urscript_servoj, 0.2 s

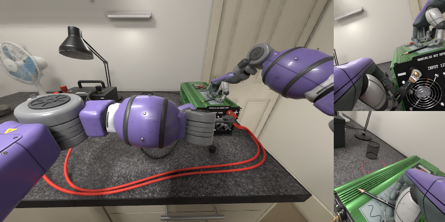R joints 128 38 -74 54 101 -74 -7, 680 -215 147, -10 21 -97, 89 45 0, 9, tips 17 30 106, 18 63 108, 6 44 74, -10 40 66. L joints 126 10 -95 104 27 -90 117, 591 -102 88, 49 -24 -84, -86 -27 -43, 2, tips 16 -32 125, 24 -52 125, 6 -48 124, -10 -43 56. Torso joints 344. Base. Head 0 29. Camera 201 0 351, 88 0 -48, 0 -100 0
servoj([2.2386, 0.6609, -1.2893, 0.9413, 1.7547, -1.2913, -0.1148]) # right
rq_move(232) # right
set_thumb([0.017, 0.030, 0.106]) # right
set_index([0.018, 0.063, 0.108]) # right
set_middle([0.006, 0.044, 0.074]) # right
set_ring([-0.010, 0.040, 0.066]) # right
servoj([2.1949, 0.1743, -1.6509, 1.8132, 0.4689, -1.5720, 2.0415]) # left
rq_move(249) # left
set_thumb([0.016, -0.032, 0.125]) # left
set_index([0.024, -0.052, 0.125]) # left
set_middle([0.006, -0.048, 0.124]) # left
set_ring([-0.010, -0.043, 0.056]) # left
set_torso([0.344])
set_base([0.000, 0.000, 0.0000])
set_head([-0.0005, 0.4980])

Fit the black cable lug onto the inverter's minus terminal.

servoj([2.2742, 0.6600, -1.2718, 0.9331, 1.7617, -1.3436, -0.1427]) # right
rq_move(200) # right
set_thumb([0.017, 0.020, 0.107]) # right
set_index([0.017, 0.069, 0.108]) # right
servoj([2.1950, 0.1744, -1.6505, 1.8145, 0.4686, -1.5730, 2.0425]) # left
rq_move(255) # left
set_thumb([0.020, -0.072, 0.106]) # left
set_index([0.019, -0.035, 0.117]) # left
set_middle([0.004, -0.032, 0.115]) # left
